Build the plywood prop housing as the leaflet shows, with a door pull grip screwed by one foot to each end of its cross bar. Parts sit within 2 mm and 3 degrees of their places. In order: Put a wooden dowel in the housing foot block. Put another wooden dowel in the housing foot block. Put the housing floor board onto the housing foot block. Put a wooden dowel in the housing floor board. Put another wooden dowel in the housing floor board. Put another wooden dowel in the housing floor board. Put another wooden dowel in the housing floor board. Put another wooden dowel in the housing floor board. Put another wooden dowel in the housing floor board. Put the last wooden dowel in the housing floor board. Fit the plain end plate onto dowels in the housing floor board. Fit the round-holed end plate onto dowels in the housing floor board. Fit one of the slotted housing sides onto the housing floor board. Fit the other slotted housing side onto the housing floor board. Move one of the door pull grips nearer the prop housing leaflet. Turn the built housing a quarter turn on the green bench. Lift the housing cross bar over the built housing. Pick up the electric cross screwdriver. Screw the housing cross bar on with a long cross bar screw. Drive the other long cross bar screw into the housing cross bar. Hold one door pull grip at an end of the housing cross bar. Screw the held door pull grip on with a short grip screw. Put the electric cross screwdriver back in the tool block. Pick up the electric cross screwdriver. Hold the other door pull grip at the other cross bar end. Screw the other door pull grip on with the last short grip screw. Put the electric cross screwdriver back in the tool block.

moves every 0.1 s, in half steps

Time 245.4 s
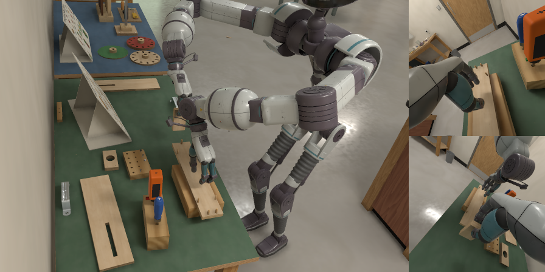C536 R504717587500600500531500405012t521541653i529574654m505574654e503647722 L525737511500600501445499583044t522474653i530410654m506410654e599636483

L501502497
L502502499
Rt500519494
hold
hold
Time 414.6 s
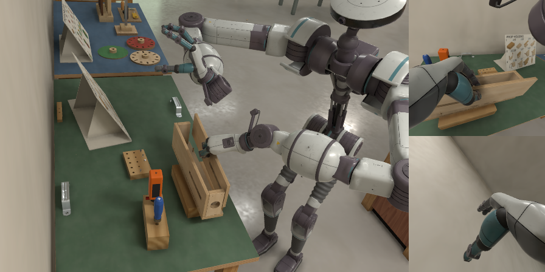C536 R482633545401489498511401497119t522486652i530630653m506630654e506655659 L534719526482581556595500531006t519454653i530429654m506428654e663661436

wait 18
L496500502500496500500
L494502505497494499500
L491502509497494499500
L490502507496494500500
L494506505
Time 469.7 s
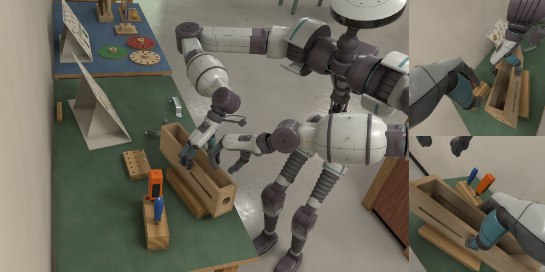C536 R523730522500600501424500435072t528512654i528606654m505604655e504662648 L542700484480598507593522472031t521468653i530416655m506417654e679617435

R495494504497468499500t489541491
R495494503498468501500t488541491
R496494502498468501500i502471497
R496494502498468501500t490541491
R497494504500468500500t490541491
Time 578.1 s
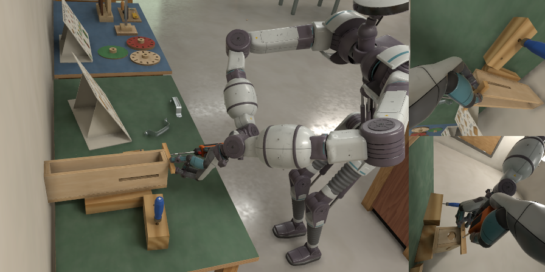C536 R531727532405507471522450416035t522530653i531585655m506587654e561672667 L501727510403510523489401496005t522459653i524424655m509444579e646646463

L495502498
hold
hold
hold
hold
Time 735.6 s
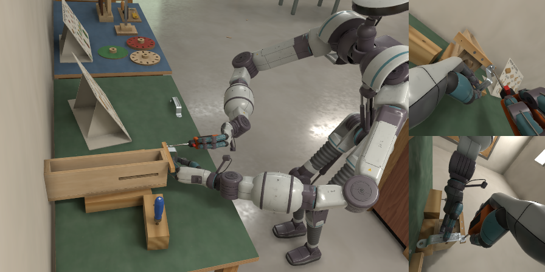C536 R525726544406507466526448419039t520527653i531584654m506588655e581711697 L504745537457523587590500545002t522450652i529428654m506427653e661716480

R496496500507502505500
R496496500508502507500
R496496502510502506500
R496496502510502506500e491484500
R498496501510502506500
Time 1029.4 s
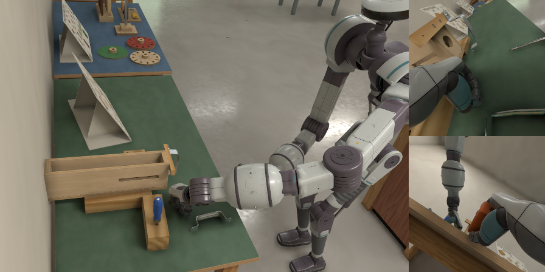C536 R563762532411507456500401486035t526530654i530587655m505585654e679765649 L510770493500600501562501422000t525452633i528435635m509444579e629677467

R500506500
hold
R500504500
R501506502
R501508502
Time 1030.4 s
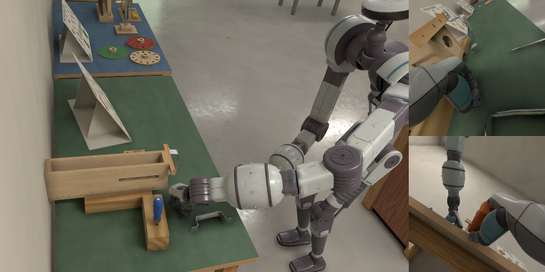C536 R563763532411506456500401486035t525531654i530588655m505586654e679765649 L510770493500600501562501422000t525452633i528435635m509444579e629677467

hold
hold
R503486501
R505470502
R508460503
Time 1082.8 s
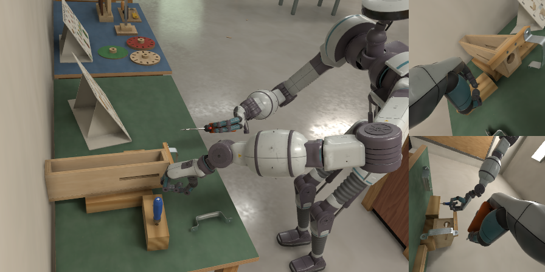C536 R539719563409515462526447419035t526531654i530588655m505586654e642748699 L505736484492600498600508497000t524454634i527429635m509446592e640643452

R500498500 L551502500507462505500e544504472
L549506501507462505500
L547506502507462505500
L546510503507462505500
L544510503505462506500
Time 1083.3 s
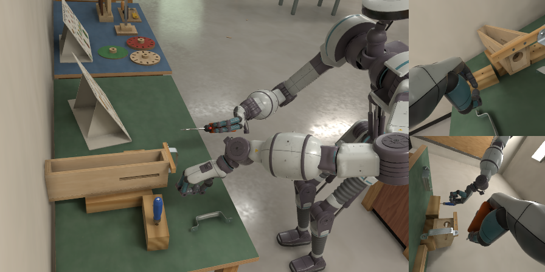C536 R539719563409515462525447419035t526531654i530588655m505586654e642748699 L519737484486599501593513534000t524454634i527429635m509446592e650648446

L541512502505464506500
L541512502507464505500e513514494
L539514503507462505500
L538514504507462505500
L536516505506462504500
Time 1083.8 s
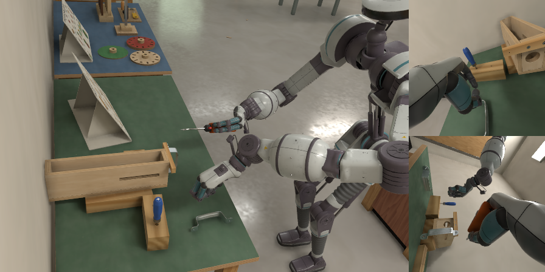C536 R539719563409515462525447419035t526531654i530588655m505586654e642748699 L529740485479598502576515564000t524454634i527429635m509446592e654653444

L533514504506462504500
L531514505504464505500e491514504
L533518504504464505500e489510505
L532516507506462504500
L529514506507462505500
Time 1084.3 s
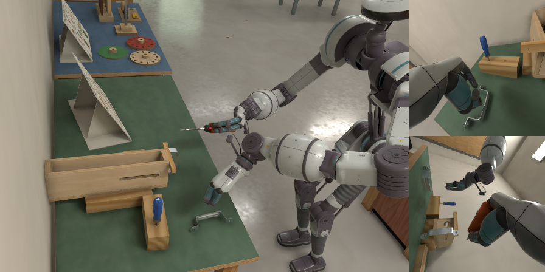C536 R539719563409515462525447419035t526531654i530588655m505586654e641748699 L537743485474596499549514586000t524454634i527429635m509446592e653657445

L529516506506462504500
L529516504506462504500
L529516504506462504500e484518512
L529514501507462505500e486514511
L529512501507464505500
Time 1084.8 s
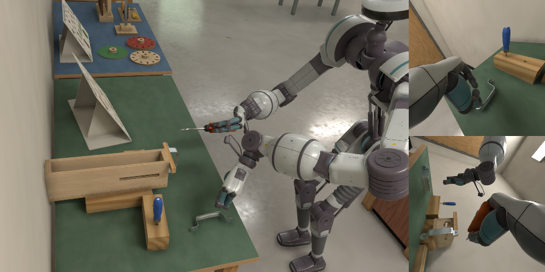C536 R539719563409515462525447419035t526531654i530588655m505586654e642748699 L544747486469595496517510598000t524454634i527429635m509446592e651662447

L529514501506464504500
L529512501506462504500
L530508499506462504500
L533506495506462504500e495512504
L535504494506464504500e499510503
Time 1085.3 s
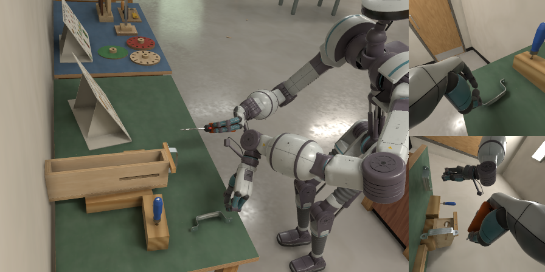C536 R539719563409515462525447419035t526531654i530588655m505586654e642748699 L552749485466594491484504599000t524454634i527429635m509446592e650667448

L531502494506468504500e502508499
L526500494506476504500
L520500495503484501500
L513498496502490499500
L506500499502494499500
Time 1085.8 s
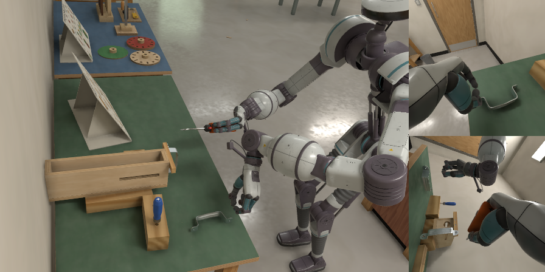C536 R539719563409515462525447419035t526531654i530588655m505586654e641748699 L558749484465593487465500594000t524454634i527429635m509446592e651668448

L504500498
hold
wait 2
Lt500501501i500498502
Lt500510510i497486513
Lt500528519i495465520
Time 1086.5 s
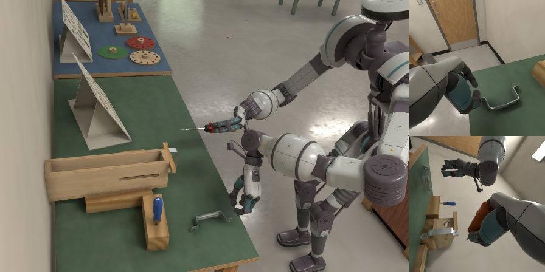C536 R539719563409515462525447419035t526531654i530588655m505586654e642748699 L559749483465593487463499593005t524459639i525421644m509446592e651669448

Lt498544519i495450515
Lt497544510i497458504
Lt498533500i500477497
Lt499518497i501492498
hold
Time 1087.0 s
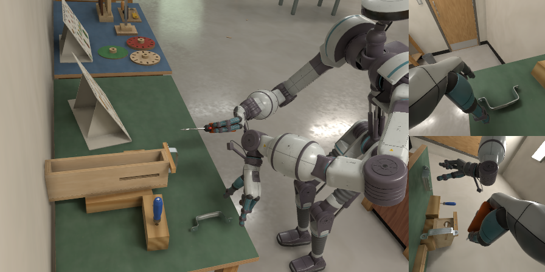C536 R539719563409515462525447419035t526531654i530588655m505586654e642748699 L559749483466593487463499593081t522512652i522375654m509446592e651669448

Li500494498
hold
hold
L500510500t500497501i500504501
L502520499498500501500t500494501i500507501
L502526499t500491501i500509501
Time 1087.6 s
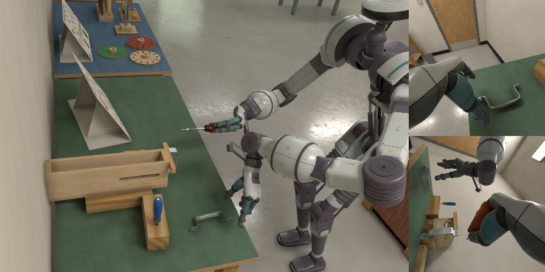C536 R539719563409515462525447419035t526531654i530588655m505586654e642748699 L559751483465593487463499593078t522511653i522379655m509446592e651670448

L500522500t499489500i499508499
L500514500t499489500i499504498
Lt500489500
Lt500489500i500503499
Lt500489500i500506500
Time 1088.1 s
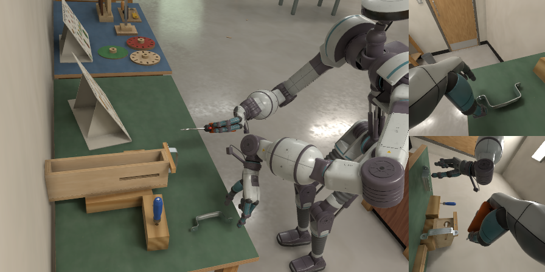C536 R539719563409515462525447419035t526531654i530588655m505586654e641748699 L559754483465593487463500593054t521493653i521389655m509446592e651671449

Lt500488500i500510500
Lt500489500i500511500
Lt500490500i500511500
Lt500491500i500511500
Lt500491500i501511500
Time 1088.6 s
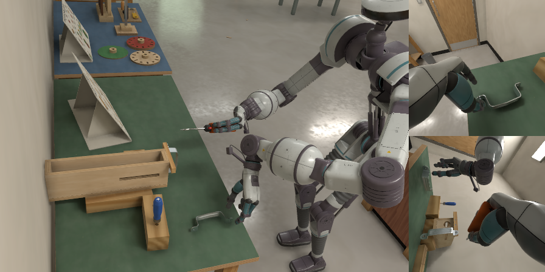C536 R539719563409515462525447419035t526531654i530588655m505586654e642748699 L559754483465593487463500593031t521477653i521406655m509446592e651671449

Lt500491500i501511500
Lt500491500i501511500
Lt500491500i501505500
Lt500497500i501505500
Lt500497500
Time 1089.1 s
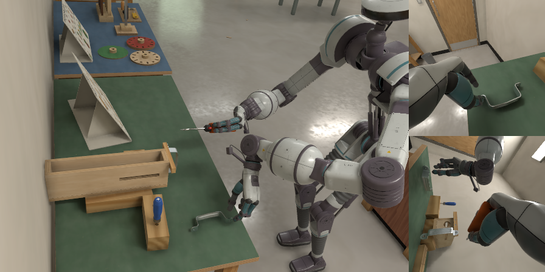C536 R539719563409515462525447419035t526531654i530588655m505586654e642748699 L559754483465593487463500593014t521466653i523417655m509446592e651671449

Lt500500499i500503499
Lt500501500i500501500
L498508501t500501500
L498520501t501494499i501505499m500500499
L498530501t501487497i502512497m500500496e494508505
L497532499t500499500i499500500m500500501e494506505
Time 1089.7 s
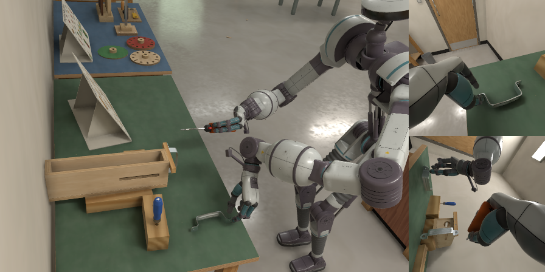C536 R539719563409515462525447419035t526531654i530588655m505586654e642748699 L559758484465593487464499593006t522462652i524424654m509446591e650673449

L497526499t499501501i499499501m500500501
L500522500t499506502i498493502m499500503
L500516500
L500514500
L500510500i500499500
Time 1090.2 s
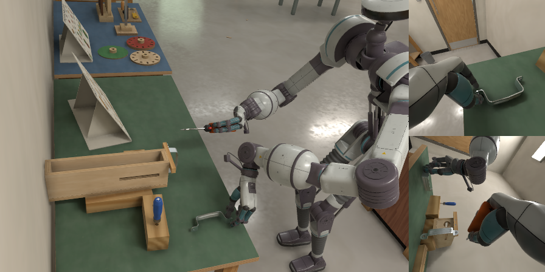C536 R539719563409515462525447419035t526531654i530588655m505586654e642748699 L558763483465593487464499593010t521464653i523421655m508446593e649675451

L500506500i500499500
L500502500
hold
hold
L502500499t500499500i500501500
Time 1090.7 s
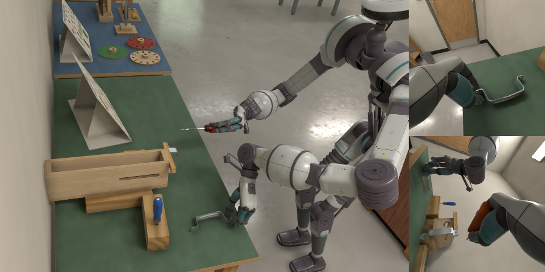C536 R539719563409515462525447419035t526531654i530588655m505586654e642748699 L558764483465593487463500593011t521464653i523420655m508446593e649675451

Lt500496500i500504500
L502500499502500499500t500495500i500505500
Ri501482496m499494498 Lt500495500i500505500
Lt500495500i501505500
Lt500495500i501505500
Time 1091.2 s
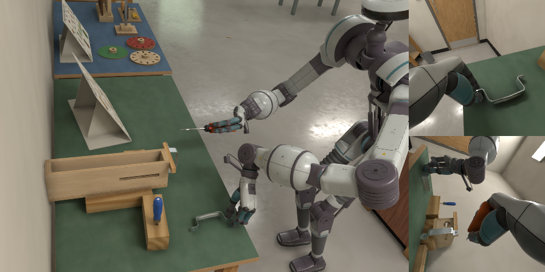C536 R539719563409515462525447419035t526530654i531587655m505586654e642748699 L559764483466593488464499593003t521459653i524426655m508446593e650675450

Lt500495500i501505500
Lt500495500i501505500
Lt500495500i500505500
Lt500495500i500505500
Lt500499500i500503500
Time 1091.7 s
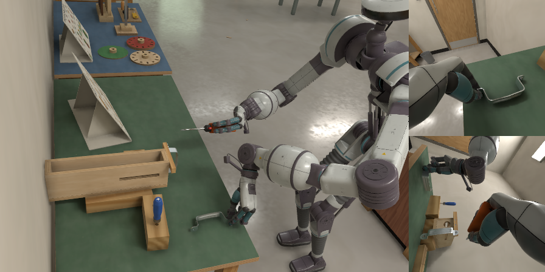C536 R539719563409515462525447419035t526530654i532587655m504586654e642748699 L559764483466593488464499593000t522452654i524432656m508446593e650675450

Lt500493497i501508497m501500498
Lt501486495i502514494m501501496
L500498500t502481492i503517492
L500488500t502479492i503514493m500500496
L500478500m500500496
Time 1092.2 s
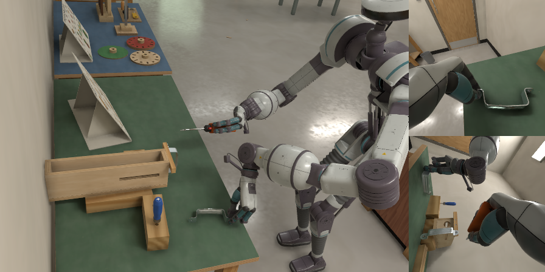C536 R539719563409515462525447419035t526530654i532587655m504586654e642748699 L558763483466593488464499593000t520450652i525435655m509446588e650675450

L500472500t503483494m500500496
L500472500i502517493m500500496
L501472502
L501472502t504485494m500500496e500482496
L500474500
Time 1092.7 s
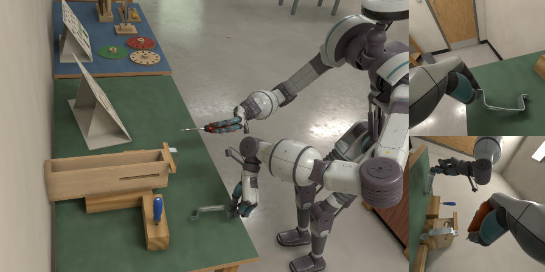C536 R539719563409515462525447419035t526530654i532587655m504586654e642748699 L558756483465593487464499593000t520450652i525434654m509446582e651672449

L500478500m500500496
L501488502
L500492500
Li503516493m500498499
hold
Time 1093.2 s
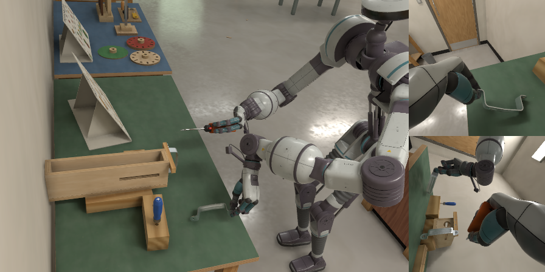C536 R539719563409515462525447419035t526530654i532587655m504586654e642748699 L559753483466593487463499593000t520450652i525435654m509445579e651670449

hold
L493480499499504503500
L487462495499506503500t506484495
L483450493500508500500
L485452492500508500500e503472492
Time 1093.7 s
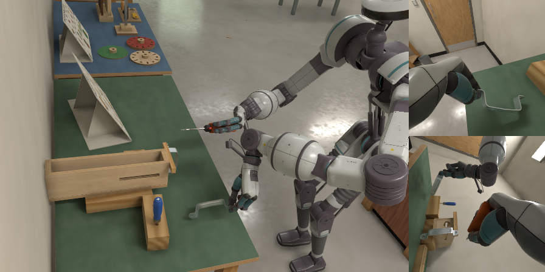C536 R539719563409515462525447419035t526530654i532587655m504586654e642748699 L556747483465593488467499594000t520450652i525435654m509444579e651668448

L482450491500510500500e505468491
L482450491500512500500
L483454493501516497500
L487466491500520496500
L489472490502520495500
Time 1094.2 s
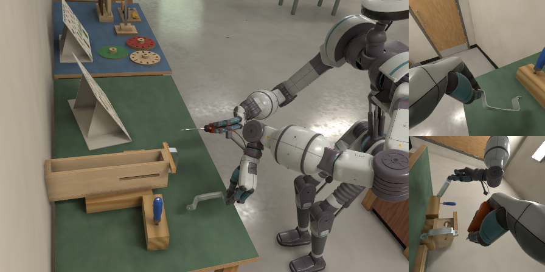C536 R539719563409515462525447419035t526530654i532587655m504586654e642748699 L551735480466594493481500598000t521450653i525435654m509444579e654661445

L489476490502520495500
L489476492502522495500
L489478492499522494500
L491476491500520496500e514478491
L489476492500520496500
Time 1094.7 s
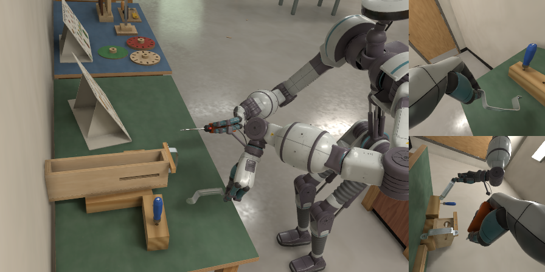C536 R539719563409515462525447419035t526530654i532587655m504586654e642748699 L549729478471596500499500600000t521450653i525435654m509444579e657657443

L489478492502522495500
L489480492499524494500t506483494i503515494
L494486492497526495500
L495492494497530495500
L497496493497532495500
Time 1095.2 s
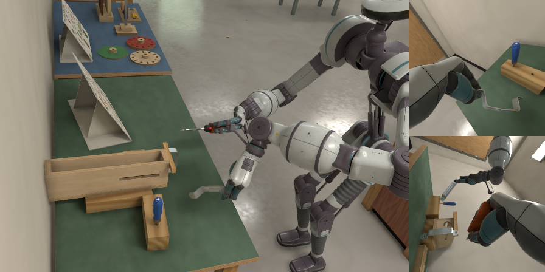C536 R539719563409515462525447419035t526530654i532587655m504586654e642748699 L547726477477597504523501597000t521450653i526435654m509444579e661653441

L497498493495532494500e520486490
L497498493495532494500
L495498494496532495500
L495498494496532495500
L497498493496532495500
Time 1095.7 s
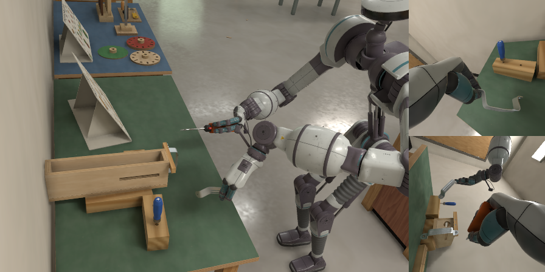C536 R539719563409515462525447419035t526530654i532587655m504586654e641748699 L546726475485599505550503586000t521450653i526435654m509444579e666651439

L495498494497532495500
L495498494497532495500
L496498495495532494500e515488495
Ri498482495m501493498 L497498493495532494500
L497498493497532495500t506483494
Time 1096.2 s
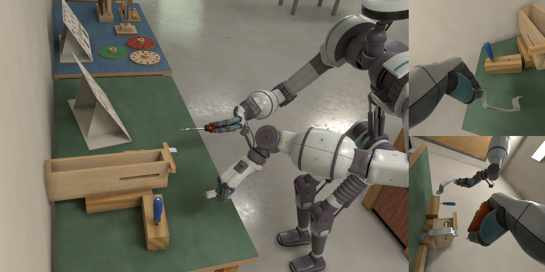C536 R539719563409514462525447419035t526530654i531587655m505585654e642748699 L545726473492600504573503568000t522450653i526435654m509444579e670649437

L497502493497532495500
L496498495496532495500
L496498495495530494500
L496498495495530494500
L495498498492528493500e494488501
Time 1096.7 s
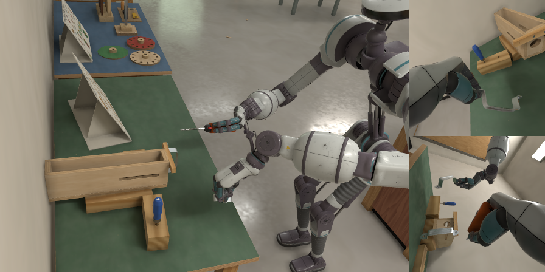C536 R539719563409515462525447419035t526530654i530587655m505585654e642748699 L544726472499600500589501545000t522450653i526435654m509444579e672648437

L496498502487520491500
L496500506480514492500
L495498509479510493500
L496500511479508493500t507483494
L497500508479508493500
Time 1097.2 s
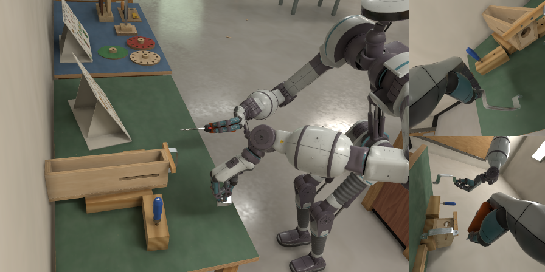C536 R539719563409515462525447419035t526530654i530587655m505585654e641748699 L543726473505598483594501535000t522450653i527435654m509444579e667646438

L497500508478508491500
L497500508478508491500
L498500510480508492500
L499502507484506494500
L500500504489502496500
